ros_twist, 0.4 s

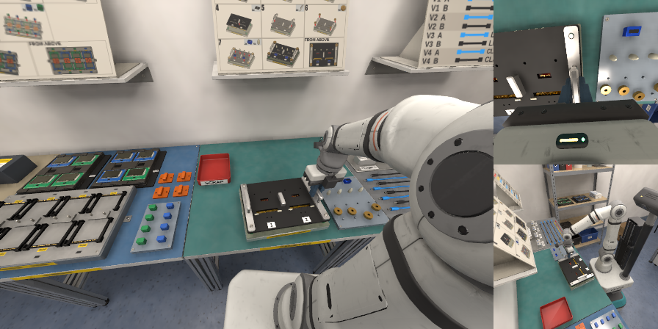R 377 -66 80, 1 0 -100, 21 -98 0, 13. Base. Camera 6 155 549, 73 4 -68, 6 -100 0

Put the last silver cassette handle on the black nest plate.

twist: {linear: {x: 0.000, y: 0.000, z: 0.000}, angular: {x: 0.00, y: 0.00, z: 0.00}}
gripper: {position: 0.028}
cmd_vel: {linear: {x: 0.000, y: 0.000}, angular: {z: 0.000}}
